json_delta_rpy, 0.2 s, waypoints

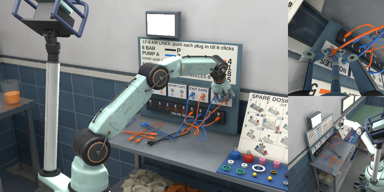R 723 -104 1083, 52 18 -83, -32 95 0, 4, tips 0 -20 144, 3 3 146, -6 1 148. Base. Camera -728 -995 1677, 67 67 -32, 70 -71 -3

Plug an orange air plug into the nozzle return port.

{"arm": {"position": {"x": 5.3, "y": 1.0, "z": -2.0}, "rotation": {"roll": 0.0, "pitch": -0.2, "yaw": 0.1}, "grip": 0.31, "thumb": {"thumb_x": 0.0, "thumb_y": 29.5, "thumb_z": -17.8}, "index": {"index_x": -38.1, "index_y": -23.1, "index_z": -43.0}, "middle": {"middle_x": 40.7, "middle_y": -21.1, "middle_z": -44.9}}, "base": {"forward": 0.3, "left": 0.1, "turn_left": 0.0}}
